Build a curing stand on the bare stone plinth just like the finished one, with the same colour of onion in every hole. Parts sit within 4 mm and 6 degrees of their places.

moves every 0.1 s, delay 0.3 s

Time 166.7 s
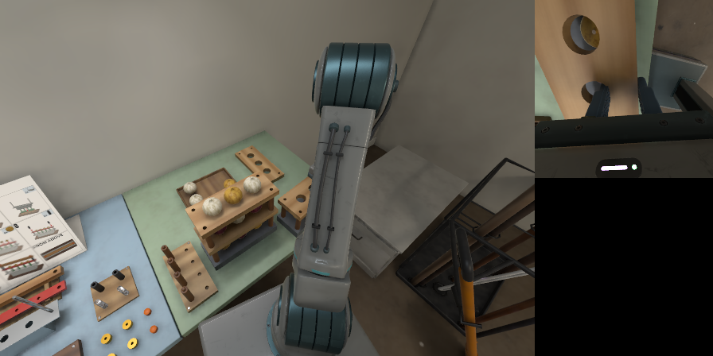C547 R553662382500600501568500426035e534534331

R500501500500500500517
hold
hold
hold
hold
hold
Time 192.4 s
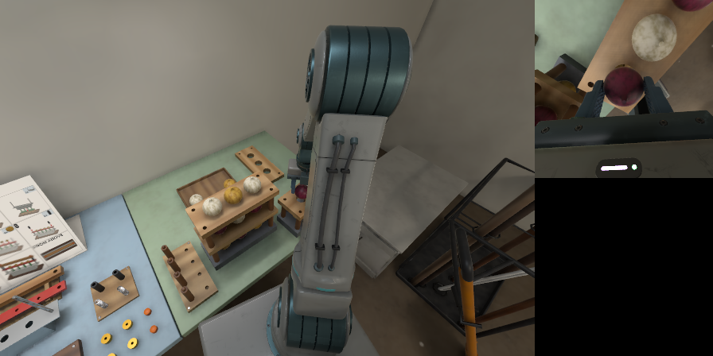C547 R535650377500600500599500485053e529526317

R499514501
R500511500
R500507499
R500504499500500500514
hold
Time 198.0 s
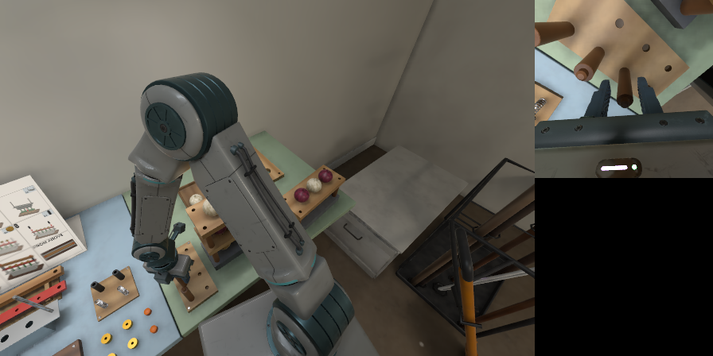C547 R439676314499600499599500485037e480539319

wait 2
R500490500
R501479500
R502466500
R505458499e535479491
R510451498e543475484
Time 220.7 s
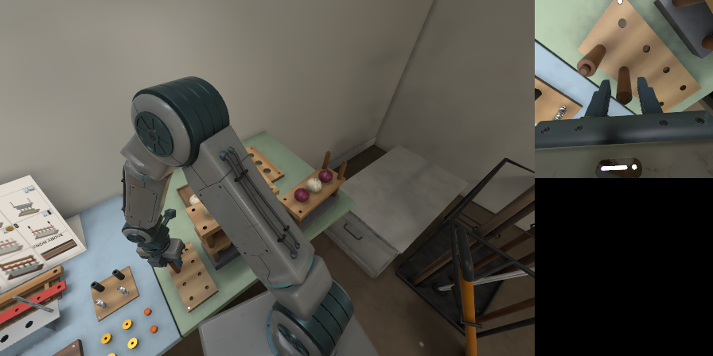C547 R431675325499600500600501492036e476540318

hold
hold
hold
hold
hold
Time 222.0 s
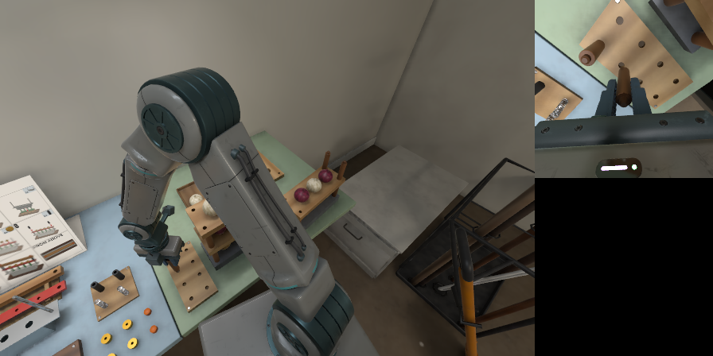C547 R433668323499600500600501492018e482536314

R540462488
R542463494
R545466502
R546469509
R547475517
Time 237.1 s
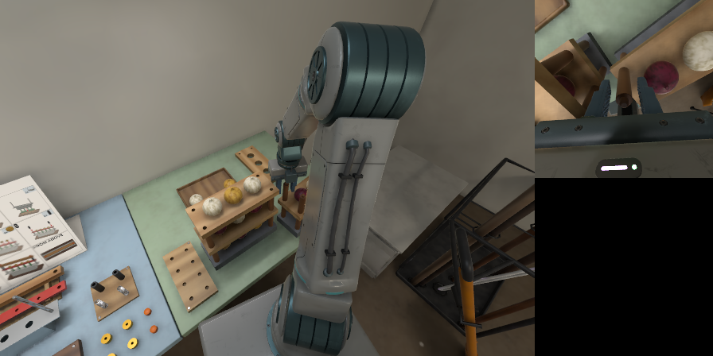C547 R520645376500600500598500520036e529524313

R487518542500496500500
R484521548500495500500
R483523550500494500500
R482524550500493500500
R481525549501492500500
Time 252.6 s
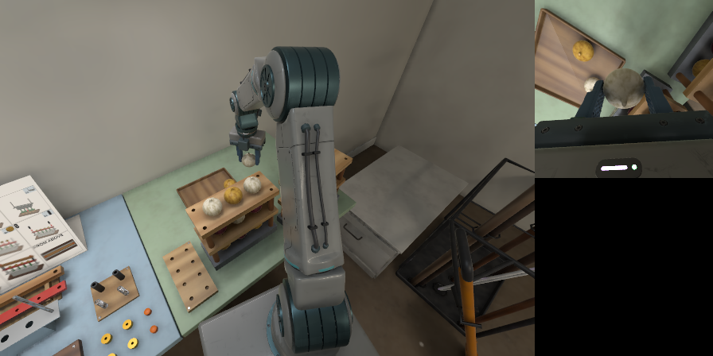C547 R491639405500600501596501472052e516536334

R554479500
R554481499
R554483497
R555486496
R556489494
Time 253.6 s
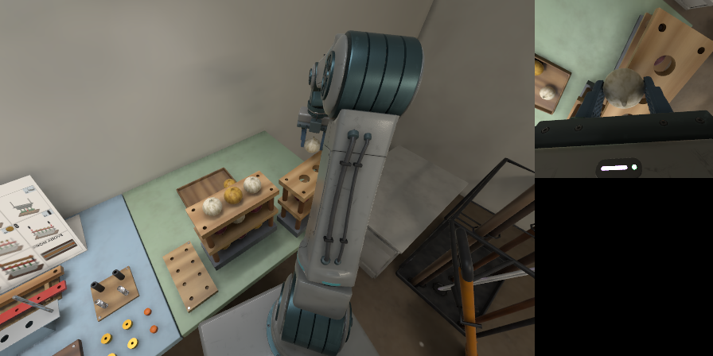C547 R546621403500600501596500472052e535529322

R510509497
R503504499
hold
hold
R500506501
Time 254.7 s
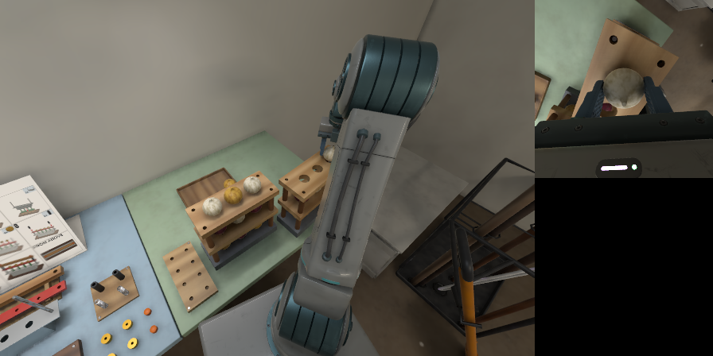C547 R559629400500600500596500472052e541530323

hold
hold
hold
hold
R500486500
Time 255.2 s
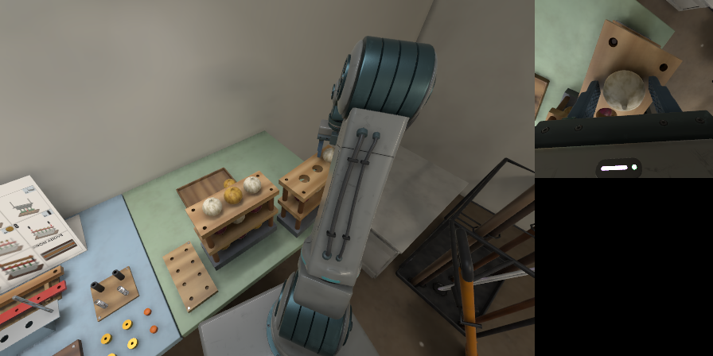C547 R559631400500600500596500472066e541531324

R499471500
R496462500
R490464500500501500500
R481472501
R472481501500502500500
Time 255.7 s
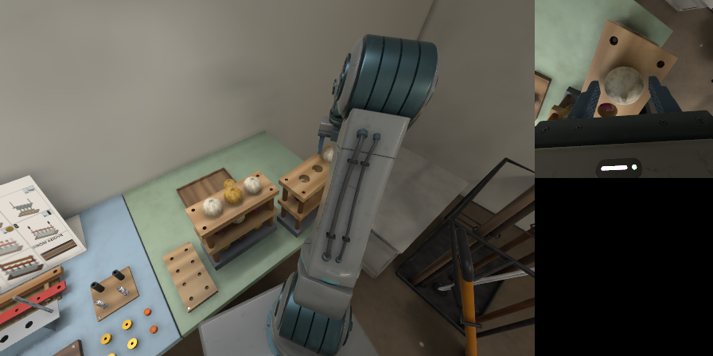C547 R559626400500600500596500472066e540530322

R461496502499504500500
R453507504500505500500
R449519506500505500500
R450525506500505500500e491505512
R452531506500504500500
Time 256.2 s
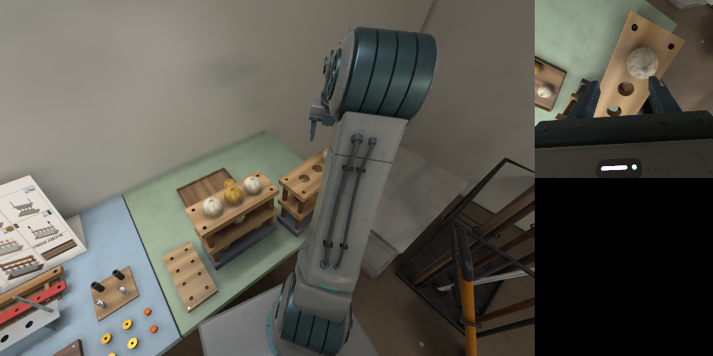C547 R549614401500600500595500468066e535527318

R454534507500504501500
R455535507500504501500
R456535508500504500500
R457536508500503500500
R456536509501503500500
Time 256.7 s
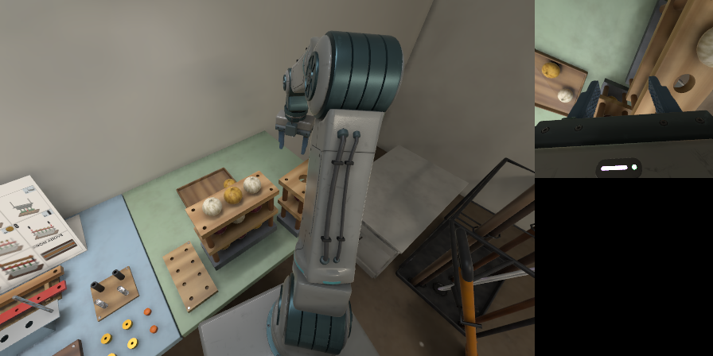C547 R524627404500600500592500461066e529529324

R456536509501503500500
R456536510500504500500
R456535510500504501500
R456535510500504501500
R455533509501503500500
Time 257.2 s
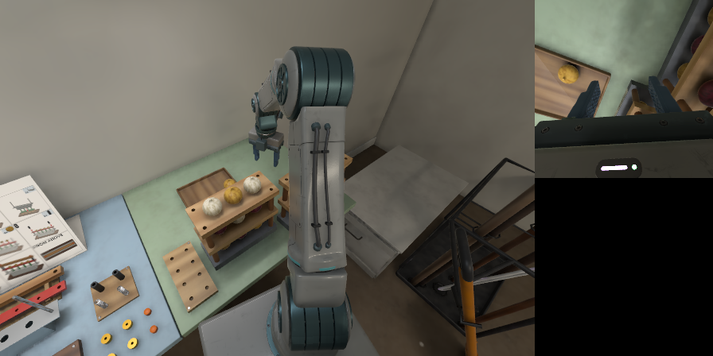C547 R502645408500600500590500455066e520537337

R454533509501503500500
R455532509501503500500
R458530509500504500500
R466524507
R476518505
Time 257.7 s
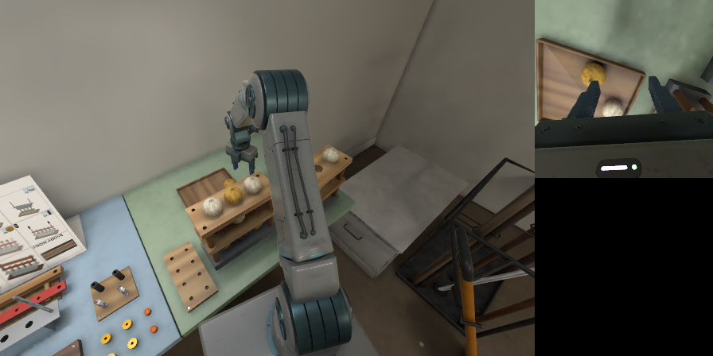C547 R479662413500600500586500450066e507550348

R489509503501501501500
R496503501
hold
hold
R500509500
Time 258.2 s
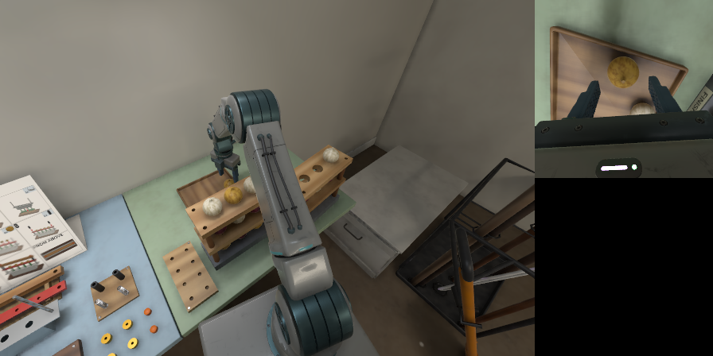C547 R464673416500600500584500446066e497561354

R500519500
R500527500
R500526501
R501522500
R500515500
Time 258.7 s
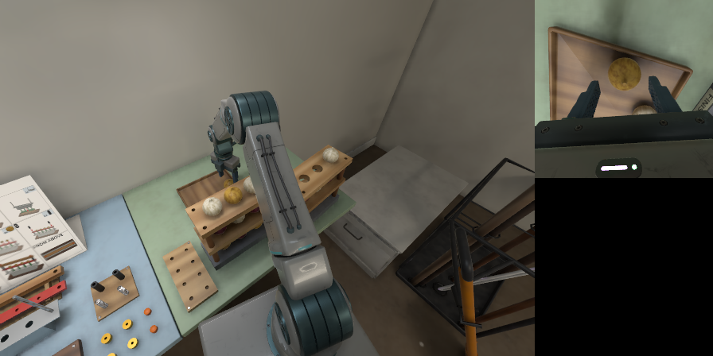C547 R464677416499600500584501446066e496563355

hold
R500502500
hold
R500500500500500500476
hold
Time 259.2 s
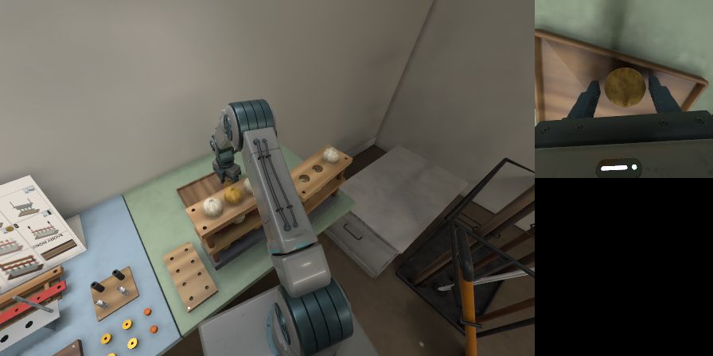C547 R464686416499600500584501446066e495568358

hold
hold
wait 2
R500490499
R502481499
R507477498
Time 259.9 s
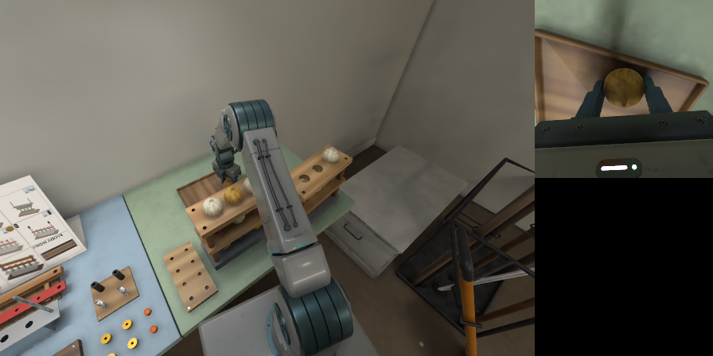C547 R464686416499600500584501446052e495568358

R515481495
R526478492e521476491
R536471488
R541465487
R541464486
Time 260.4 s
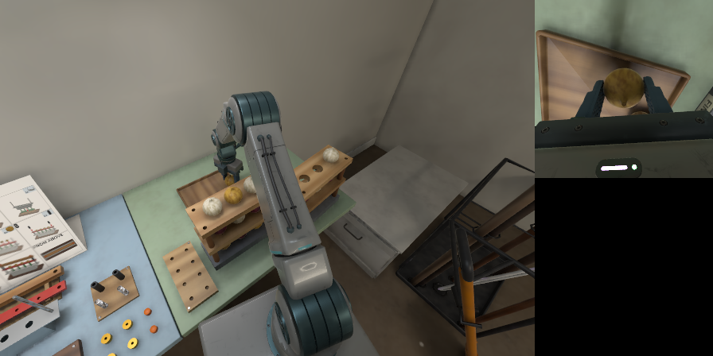C547 R468678415499600500584501446052e497562355

R540463487
R541462487
R540460488
R538459489
R537458489
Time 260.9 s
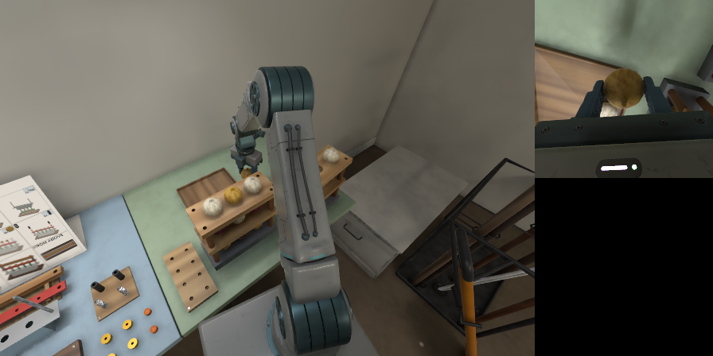C547 R488661408499600501584501446052e511547346

R537458489
R537459489
R538460489
R540462488
R542465487
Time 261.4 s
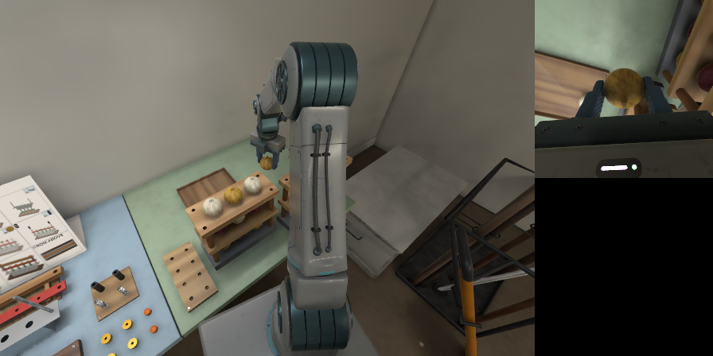C547 R507640403499600501584501446052e521534332

R545472485
R548480483
R550492481
R548502482
R537508486
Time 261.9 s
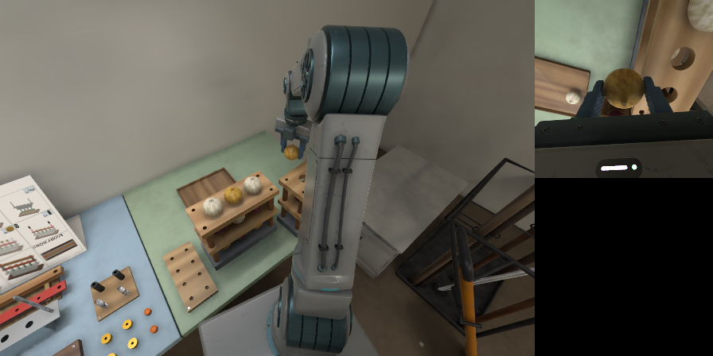C547 R528623396500600501584501446052e528526318

R525510490
R512507494
hold
hold
hold
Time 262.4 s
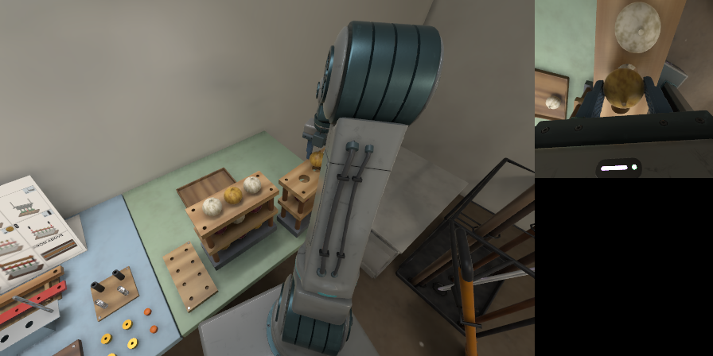C547 R547625389500600500584501446052e532524312

hold
R500506501
R500512502
R500514501
R500511500
R500507499
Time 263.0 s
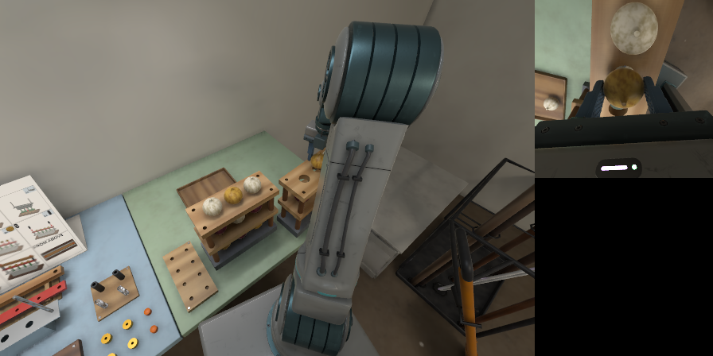C547 R547626389500600500584500446052e533524312

R500504500500500500514
hold
hold
hold
hold
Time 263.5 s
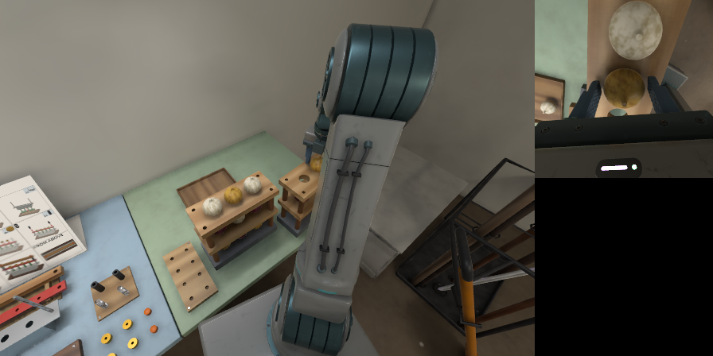C547 R547631389500600500584500446066e533525315

hold
R500486500
R500472499
R495467495500498500500
R489474490500496500500
R477483489500493500500
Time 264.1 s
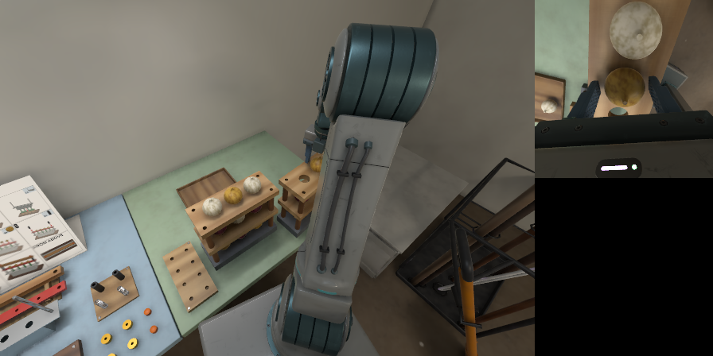C547 R547628389500600500584500446066e533525314

R467490491500491500500
R455499500500490500500
R449508509500490500500
R446517516499490500500
R447522518500491500500e495510528
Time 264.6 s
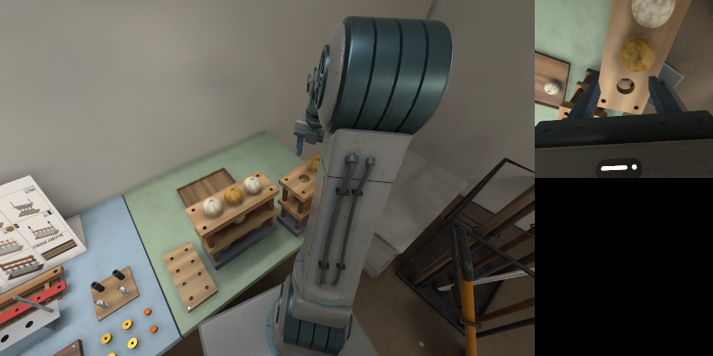C547 R537617385500600501589500455066e529522305

R449526518500492500500
R451528517500493500500
R451532515500494500500
R452534513501494501500
R453535509501494501500
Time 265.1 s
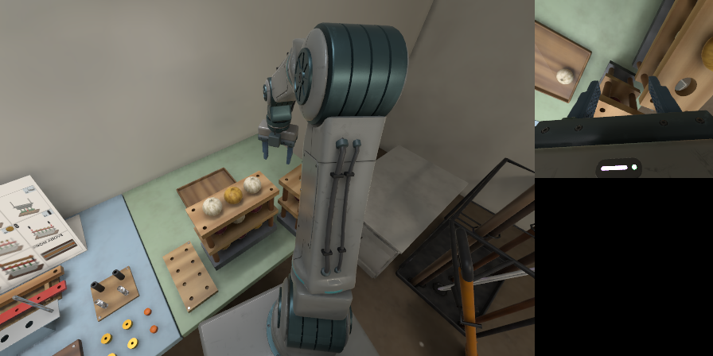C547 R510627393500600500595500470066e526525315

R453536506500494500500
R453538502500494500500
R454539499500494500500
R457539495501494501500
R457540492501494501500
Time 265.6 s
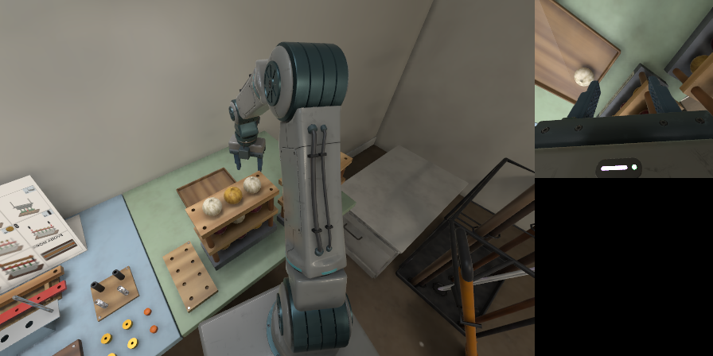C547 R486645398500600500598500480066e517534331

R459540489501495500500
R462538487500496500500
R470532487500497500500
R480524489500497501500
R490513494
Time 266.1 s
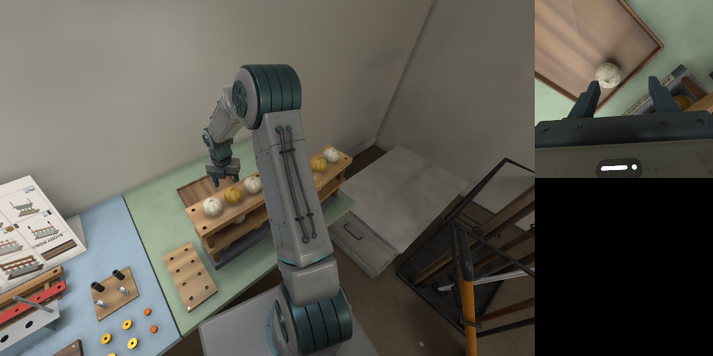C547 R465665394500600500599500489066e504544342

hold
hold
hold
hold
R501509500
R501519500
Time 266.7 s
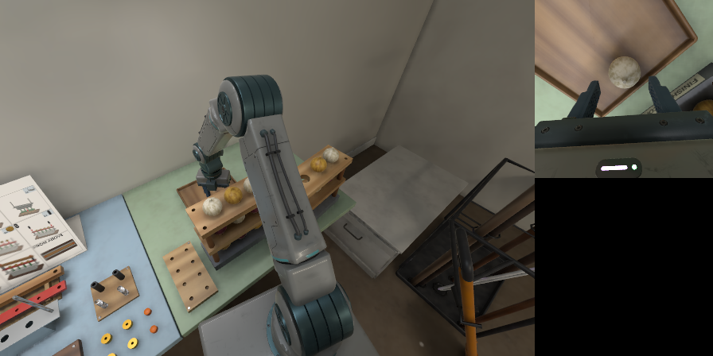C547 R457673391499600500600501492066e497550345

R500526499
R499526500
R500522500
R501516500
hold
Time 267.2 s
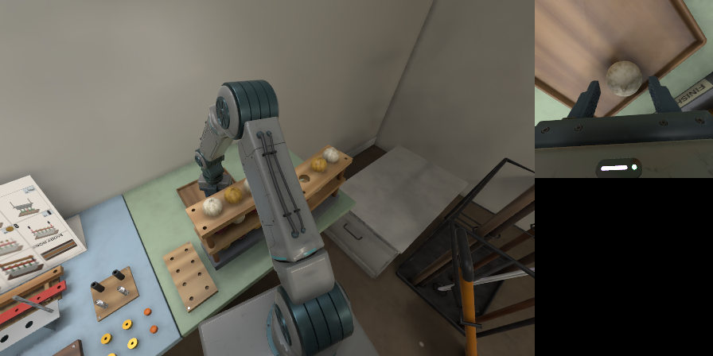C547 R458680390499600500600501492066e495553347

R500502500
hold
R500500500500500500476
hold
hold
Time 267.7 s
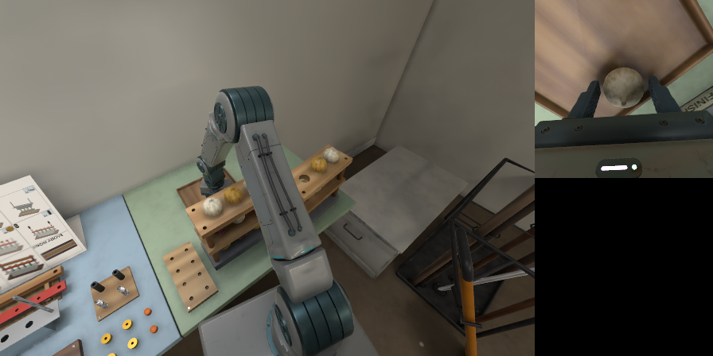C547 R458686391499600500600501492066e493557350

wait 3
R500490500
R500479500
R502466501e512480489
R506459501e516477486
R513453504e521474483
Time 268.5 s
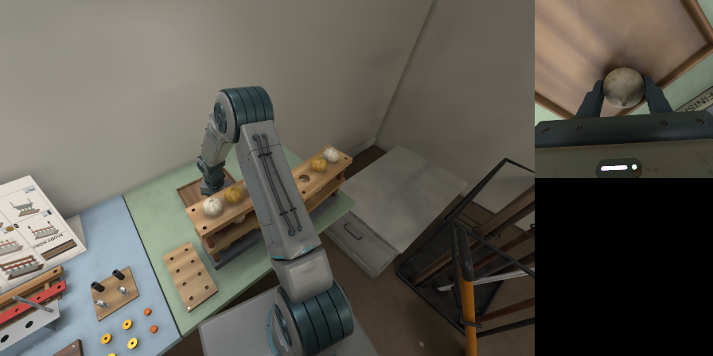C547 R458685391499600500600501492052e494557349

R518450505e523474481
R524449507e525474481
R527451507e525476480
R531454508e524479480
R533456507e523481480
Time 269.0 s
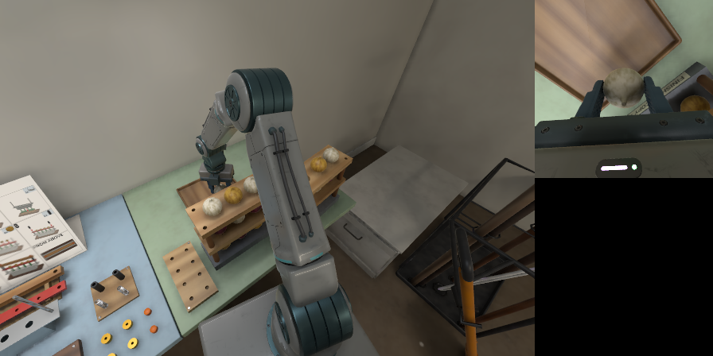C547 R462664392499600500600501492052e502545342

R536457506e522482479
R538458505e521483478
R540459502
R541461499
R543466492
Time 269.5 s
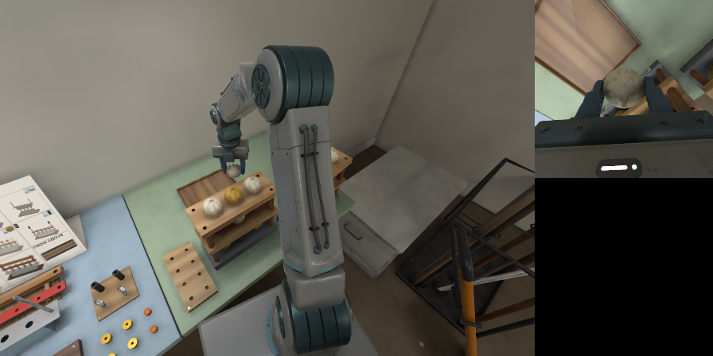C547 R477641396499600500600501493052e514534331

R545472486
R547481479
R548489475
R549498473
R549503474
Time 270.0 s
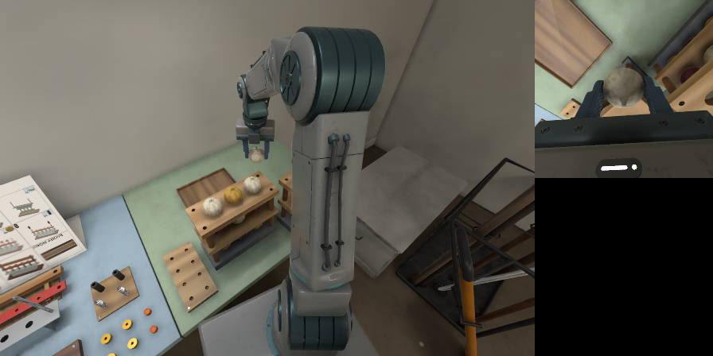C547 R498623393499600500600501493052e523526317

R549507478
R547508482
R538508488
R526507493
R513505497
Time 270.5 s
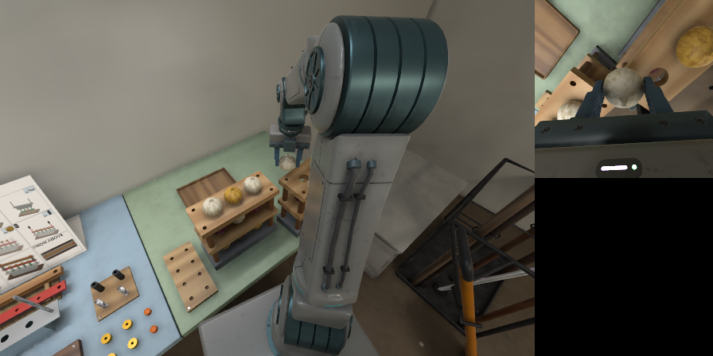C547 R523622381499600501600501493052e527521303

hold
hold
hold
hold
R500506500
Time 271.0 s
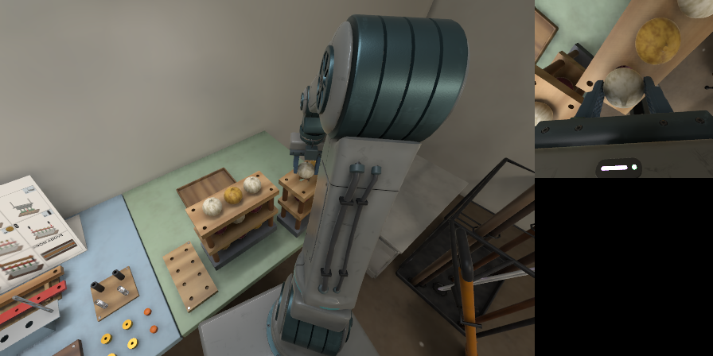C547 R535625377500600500600500493052e529521302

R500512501
R500514501
R500511500
R500507499
R500504500500500500514
hold
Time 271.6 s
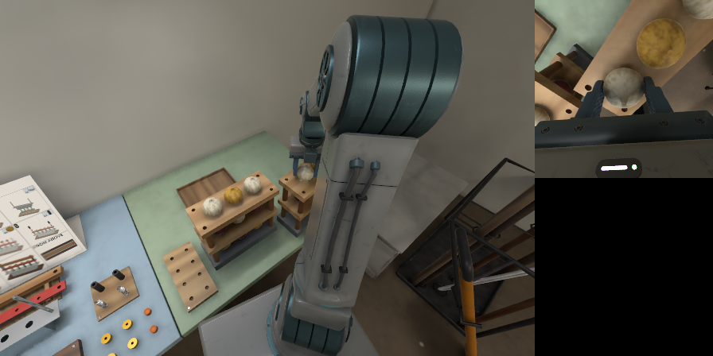C547 R534629377500600500600500493052e530521304

hold
hold
hold
hold
hold
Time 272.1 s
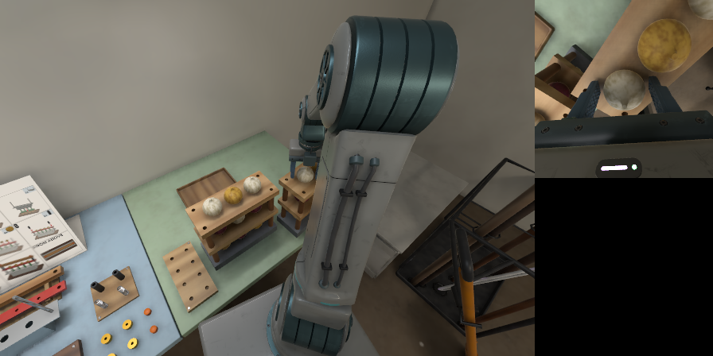C547 R534631377500600500600500493066e530522305

R500486500
R500472499
R500468496
R499473492
R499470487
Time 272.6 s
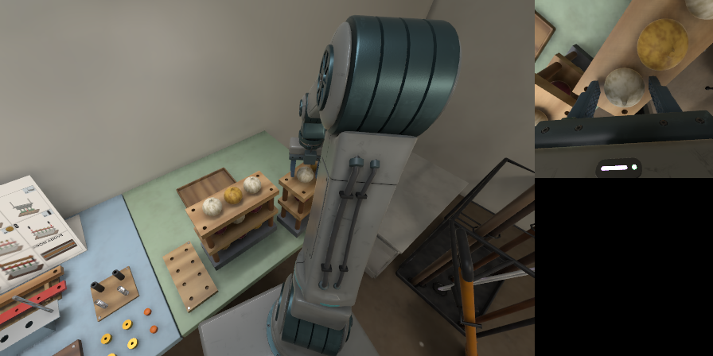C547 R534627377500600500600500493066e530521304

R498463480
R498457474
R497457473
R498466478
R498478483
